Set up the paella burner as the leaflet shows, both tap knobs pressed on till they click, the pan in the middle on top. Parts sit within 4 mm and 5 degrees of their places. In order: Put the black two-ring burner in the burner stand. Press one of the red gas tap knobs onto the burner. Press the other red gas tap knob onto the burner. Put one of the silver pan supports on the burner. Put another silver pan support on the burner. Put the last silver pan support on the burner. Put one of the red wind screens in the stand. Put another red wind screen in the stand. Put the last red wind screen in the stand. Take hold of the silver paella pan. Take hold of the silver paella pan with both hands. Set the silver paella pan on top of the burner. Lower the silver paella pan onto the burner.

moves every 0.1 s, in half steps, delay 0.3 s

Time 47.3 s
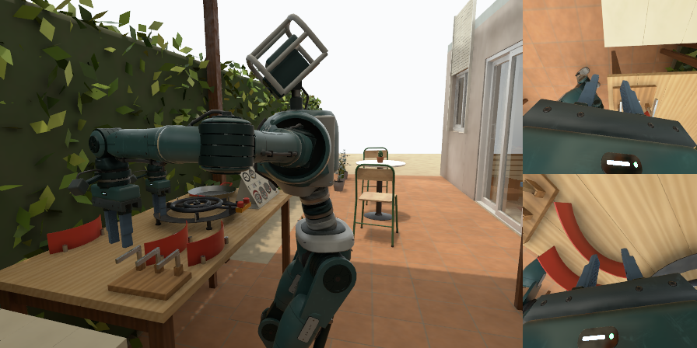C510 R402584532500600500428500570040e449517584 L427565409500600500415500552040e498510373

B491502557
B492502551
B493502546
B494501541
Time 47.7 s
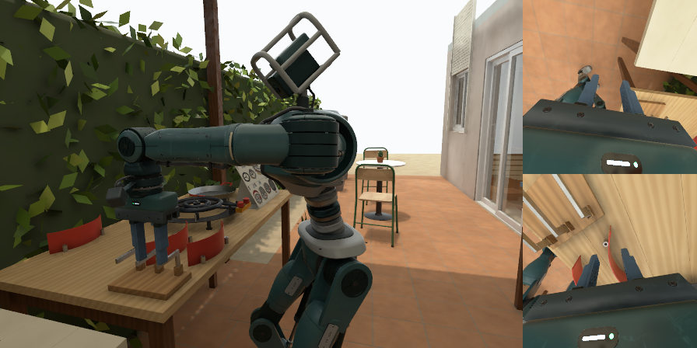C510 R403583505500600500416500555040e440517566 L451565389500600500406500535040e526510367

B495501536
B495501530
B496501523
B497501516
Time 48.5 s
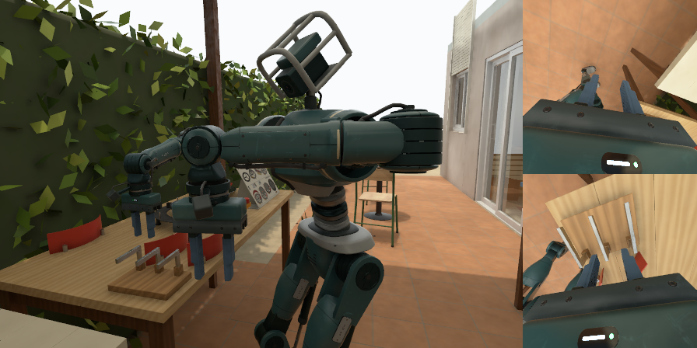C510 R410583478500600500407500538040e434517547 L479565374500600500401500517040e554510366

hold
hold
R506520492500496500497
R515542486500490500500
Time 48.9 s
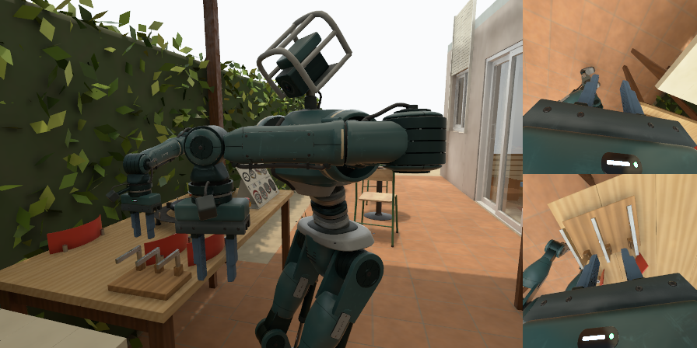C510 R409584478500600500407500537040e434517547 L479565374500600500401500517040e554510366

R516560483500490500496
R511564487500492500500
R506558492
R501542498
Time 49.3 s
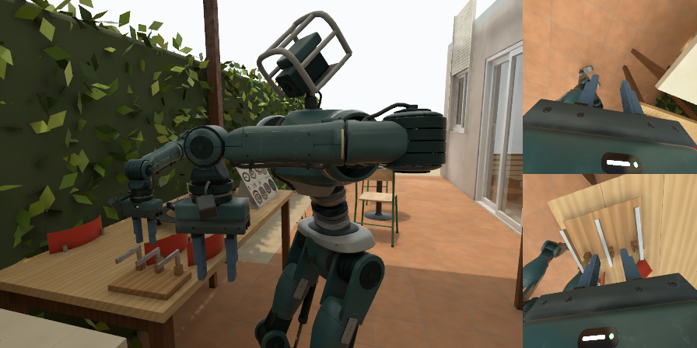C510 R412591475500600500405500533036e434521545 L479565374500600500401500516040e554510366

R500524500
hold
hold
hold
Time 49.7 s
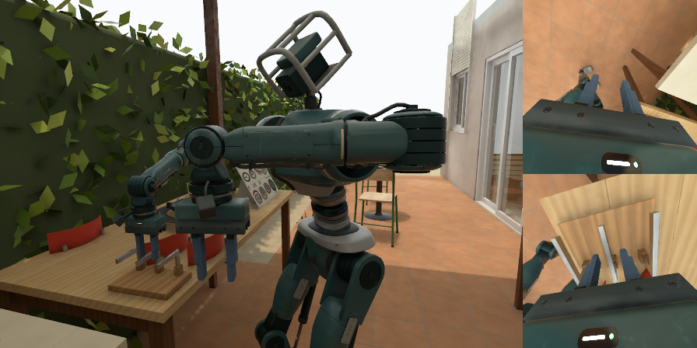C510 R412600475500600500405500531036e435526543 L479565374500600500401500517040e554510366

R500498500500500500464
hold
R500500500
hold
hold
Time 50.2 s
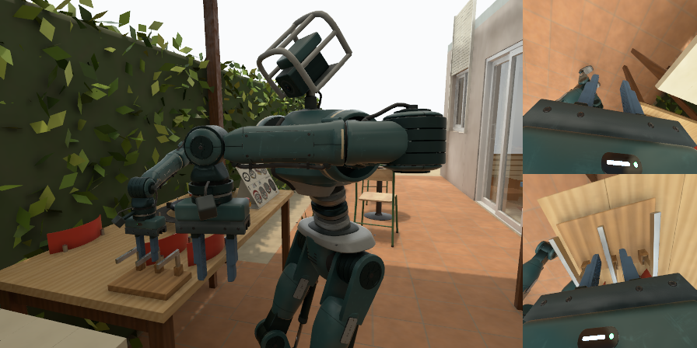C510 R412600475500600500405500531025e435526543 L479565374500600500401500517040e554510366

hold
hold
hold
hold
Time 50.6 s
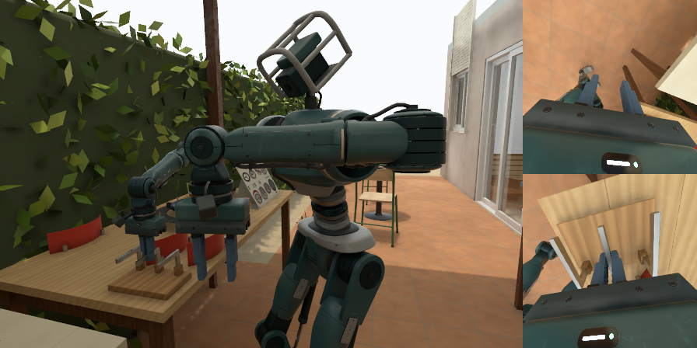C510 R412600475500600500405500531008e435526543 L479565374500600500401500516040e554510366

hold
R500478500
R499454502
R495428514500498500500
R489416532500492500500
R473418566500484500500
R464434594500480500500
R463462598500480500500
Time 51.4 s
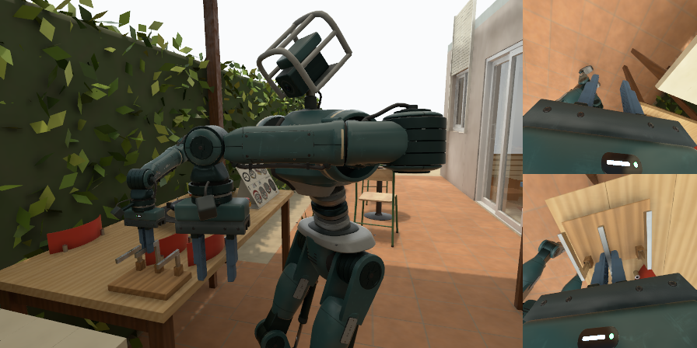C510 R412590476500600500405500530008e434520547 L479565374500600500401500516040e554510366

R470484580500482500500
R482496544
R493498514502496500500
hold
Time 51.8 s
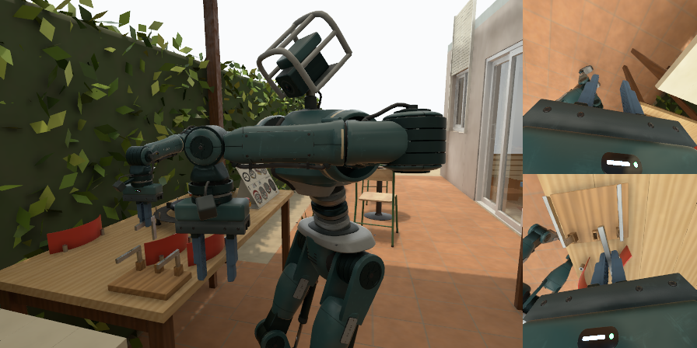C510 R405578494500600499401500517008e435515563 L479565374500600500401500517040e554510366

hold
hold
B500498497
B500494491
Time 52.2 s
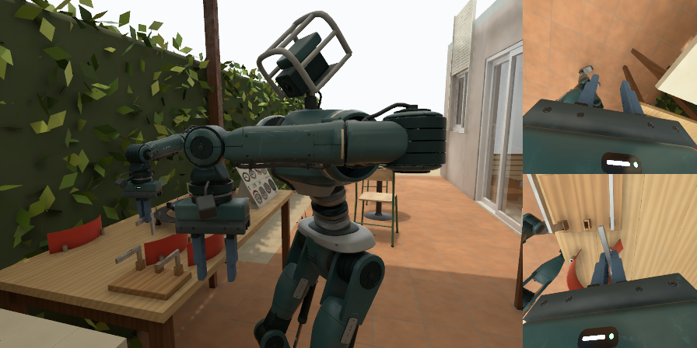C510 R404578498500600500401500513008e436515564 L479565374500600500401500516040e554510366

B499489484
B499485477
B499480471
B498477466
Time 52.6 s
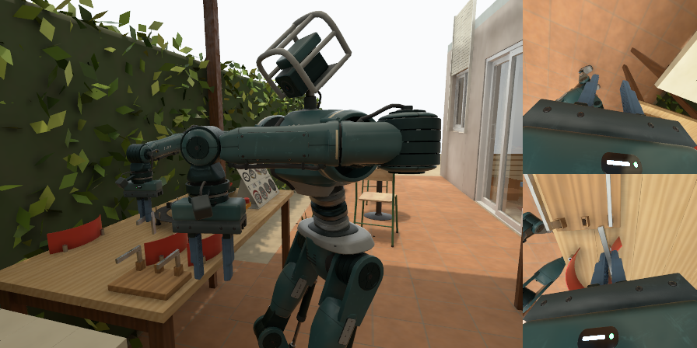C510 R403578503500600500401500516008e436515569 L475565377500600500402500519040e550510368

B498473461
B497471456
B497467452
B497465449
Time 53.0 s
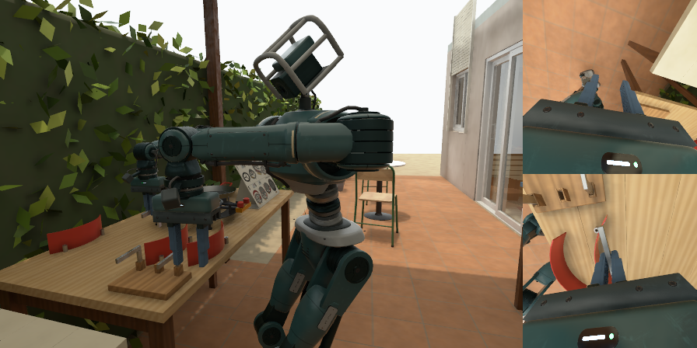C510 R401578526500600500403500525008e441515588 L461565394500600500404500528040e535510377

B497463446
B496462444
B496462442
B496462442
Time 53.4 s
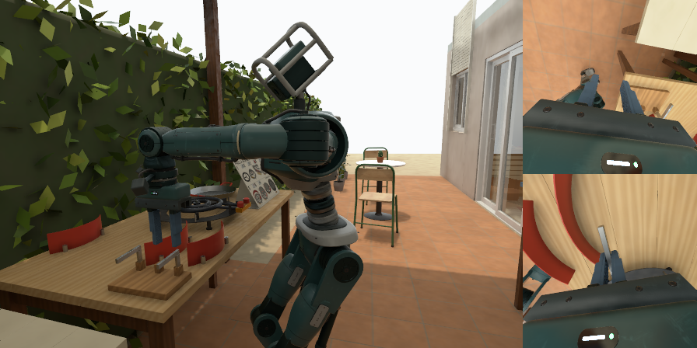C510 R402578561500600500408500539008e451515617 L442565422500600500409500542040e512510394

B496461442
B496462444
B496463446
B497465449
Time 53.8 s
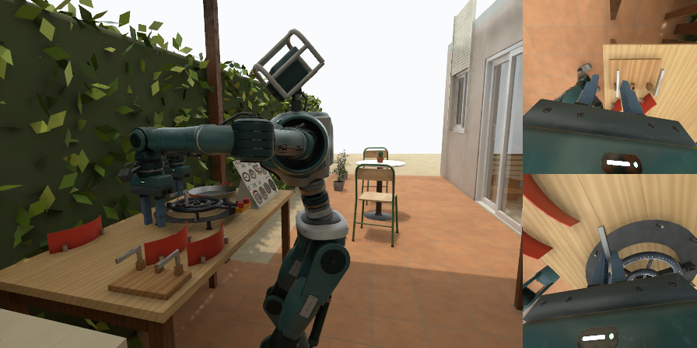C510 R410578600500600500416500554008e468515647 L426565456500600499418500557040e490510417

B497468452
B497471455
B498474460
B499477467
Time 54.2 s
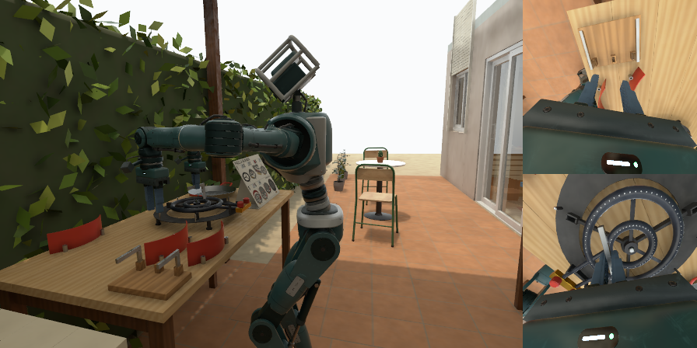C510 R423578634500600500425500566008e487515672 L416565489500600499427501569040e474510441

B499481472
B499485478
B499489484
B499494491
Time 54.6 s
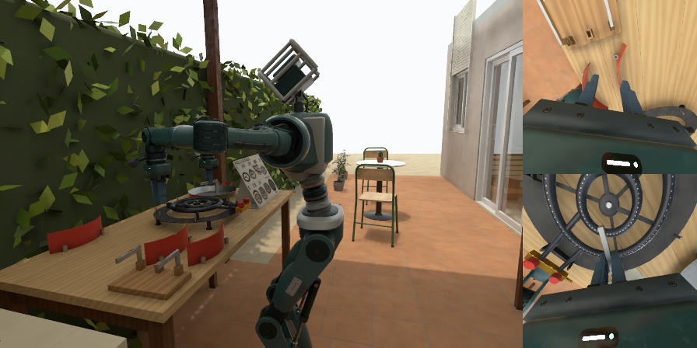C510 R434578656500600500433500574008e502515686 L413565512500600499435501576040e466510458

hold
hold
hold
hold
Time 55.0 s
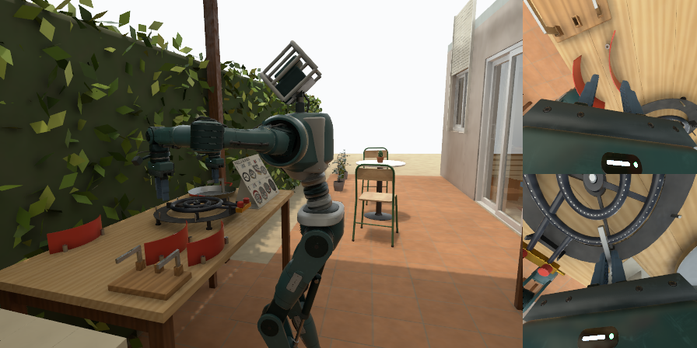C510 R439578662500600500435500576008e507515690 L412565519500600499437500578040e463510464

hold
R501524498
R501544496500498500500
R501538498
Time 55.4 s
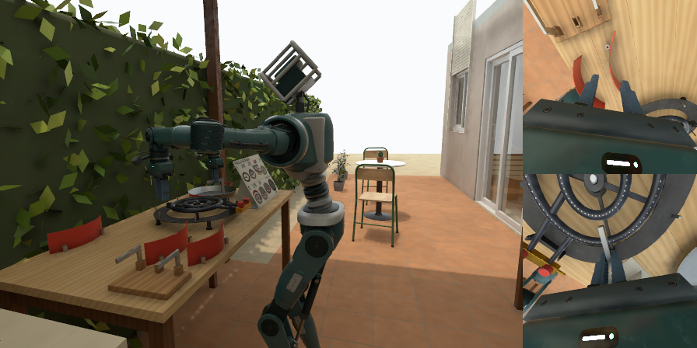C510 R438578662500600500435500576008e506515690 L412565519500600499437500578040e463510463

hold
hold
R500498500
hold
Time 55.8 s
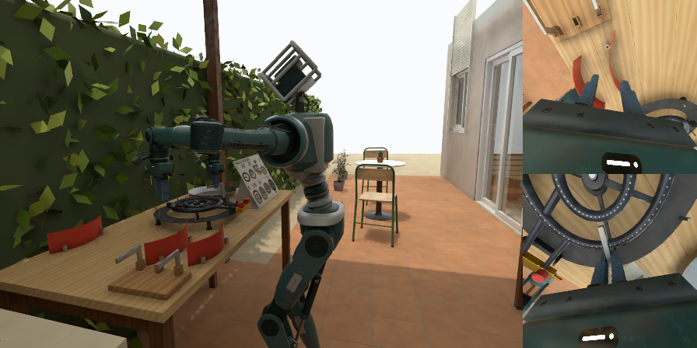C510 R439585661500600500434500575008e506518690 L412565519500600499437500578040e463510463

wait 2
R500502500
R500506500
R500510500
R500512502
R500512502
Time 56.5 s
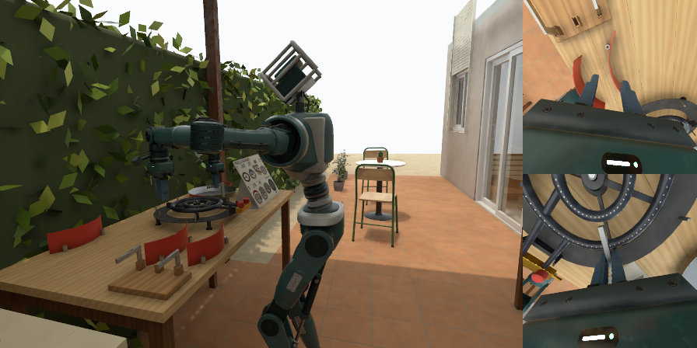C510 R439585661500600500434500575008e506519690 L412565519500600500437500578040e463510463

R500510500
R500510498
R500512498
R500512498
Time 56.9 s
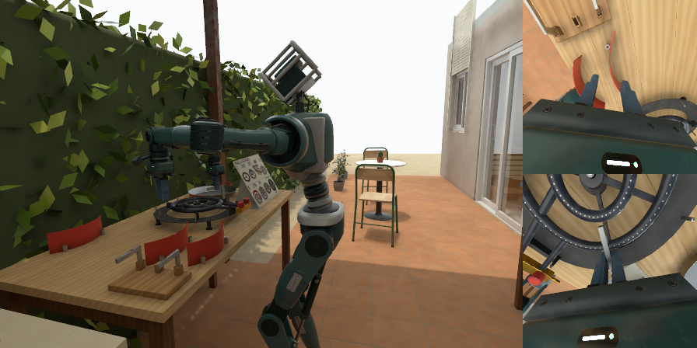C510 R439588662500600500434500575008e506520690 L412565519500600500437500578040e463510463

R500510498
R498510499
R498512499
R498512499
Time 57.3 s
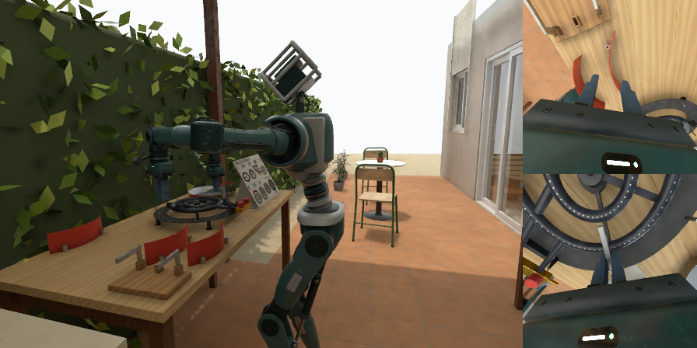C510 R439590662500600501434500575008e506521690 L412565519500600499437500578040e463510463

R499510496
R499510496
R497512497
R500500500500500500500
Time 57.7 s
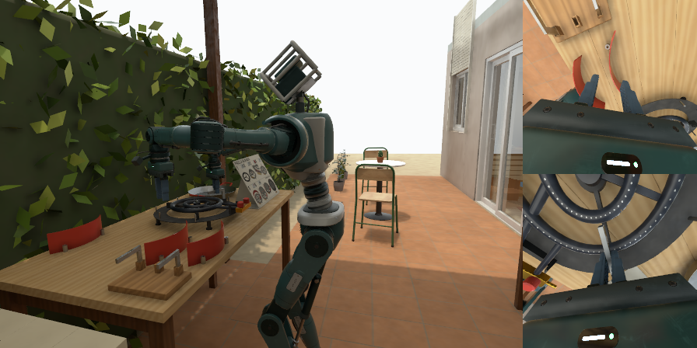C510 R439593662501600501434500575008e505522689 L412565519500600499437500578040e463510463

R500498498498500500500
hold
hold
hold
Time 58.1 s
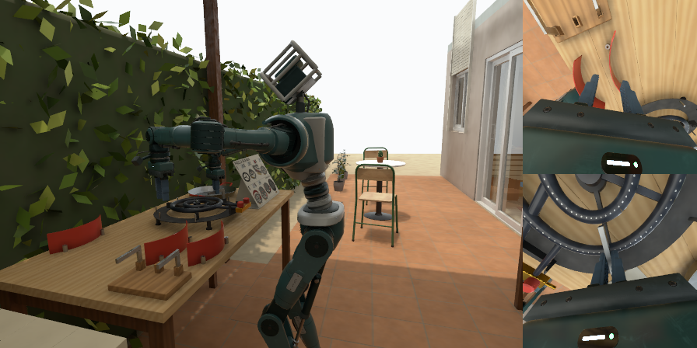C510 R439593662500600500434500575008e506522689 L412565519500600499437500578040e463511463

hold
R497500497500500500518
hold
hold
hold
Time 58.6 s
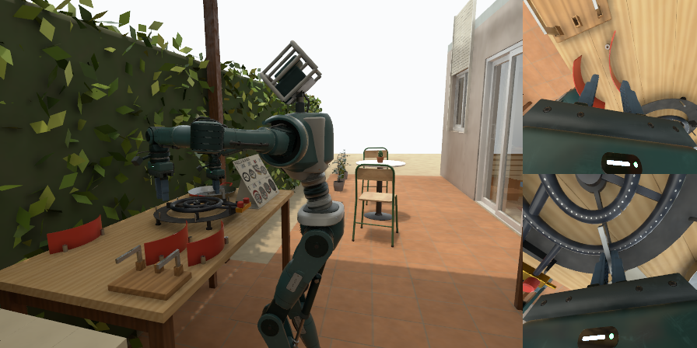C510 R439593661500600500434500575013e506522689 L412565519500600499437500578040e463510463

hold
hold
R500482500 L486512468500488500500
R502458501 L473526435500474500500
R505420505500498500500 L462538406500462500500
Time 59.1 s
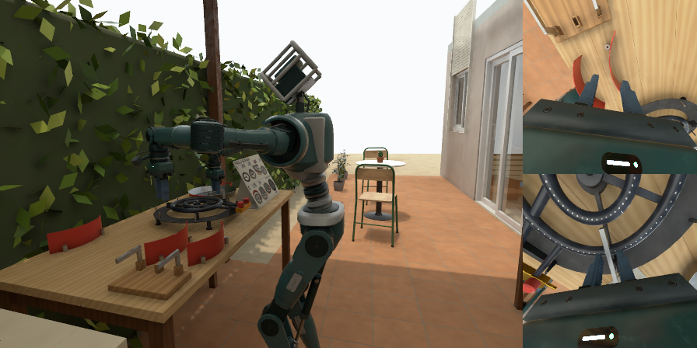C510 R438593661500600500434500575026e505522689 L412565519500600500437500578040e463510463

R511392512500492500503 L454542392500456500500
R523380525500482500500 L450544385500452500500
R538384536500472500505 L452546384500454500500
R551396549500462498500 L458540399499460502500
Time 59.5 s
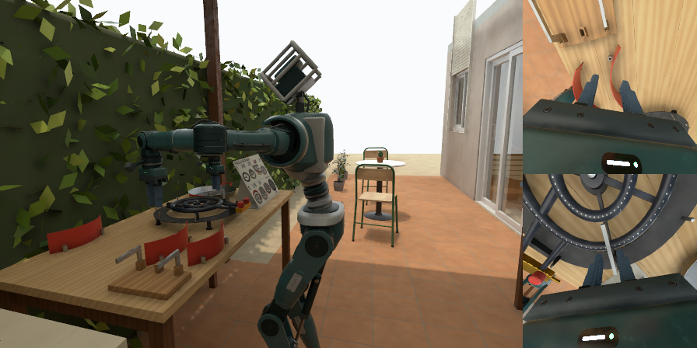C510 R439581662500600500433500575026e508516691 L406571505500600500423500564040e467514460

R562410559500454498506 L466530420499468502500
R571424571500446498500 L479516456499480502500
R579436575498442499500 L492506485
R584448582500438498500e590492529 L498500500500500500500
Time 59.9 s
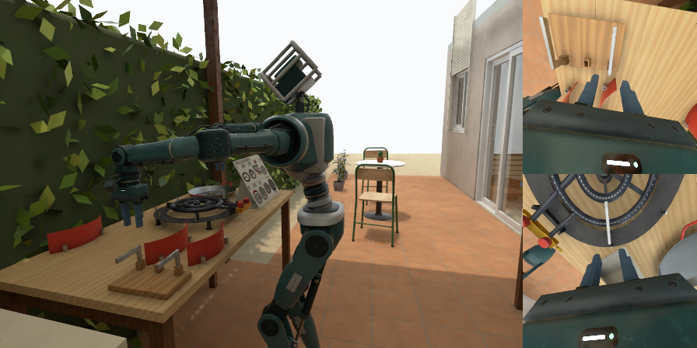C510 R448558670499600500418499558036e519508697 L397580482500600500407500537040e468516459

R584462580500436500500e586500524
R570490567500448500500e577510518
R549518546500464498503
R525522525500480498500 L500500500
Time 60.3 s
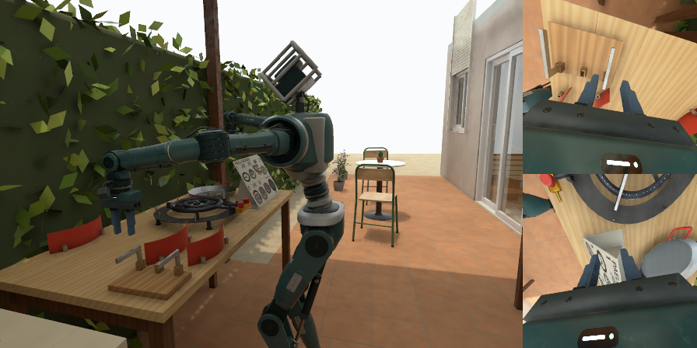C510 R465545686499600500402500519038e538506704 L395581478500600500405500531040e467517460

hold
hold
hold
hold
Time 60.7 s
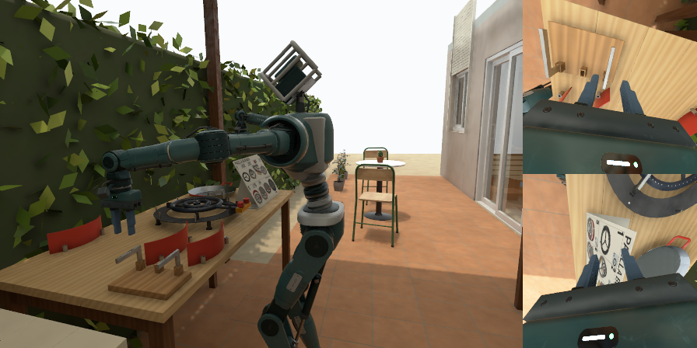C510 R473547694500600499400500495041e545509705 L395581478500600500405500531040e468517460

hold
hold
L503518503
L503536505500500500497e499502502
L506554507e497506505
